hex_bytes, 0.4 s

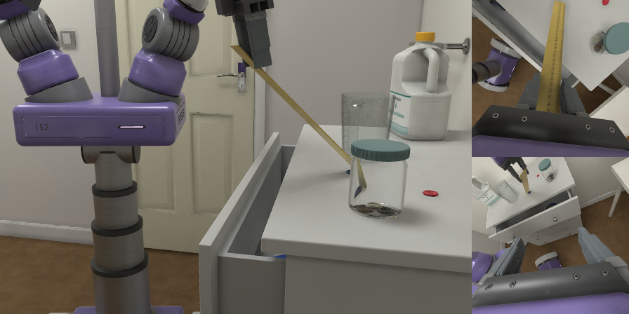R -347 -46 723, 77 63 -3, -27 28 -92, 94. L 33 32 741, 19 98 7, 34 0 -94, 36. Camera 246, 0 26 97, 100 0 0

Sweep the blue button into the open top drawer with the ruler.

8008008008008008000004E47FB6938086D47FEFF2
